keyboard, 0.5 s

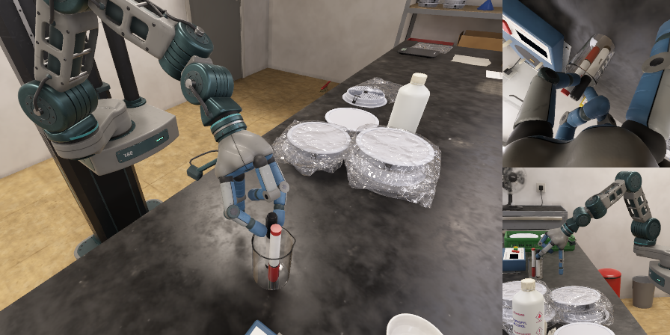R 32 349 323, 42 69 -58, 80 1 60, 15, tips 0 -27 157, 126 0 136, 0 7 157, 23 0 98. Camera 465, -1 59 80, 100 1 0

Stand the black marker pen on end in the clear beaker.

> z7 thumb 0 -2 3 middle 0 17 4
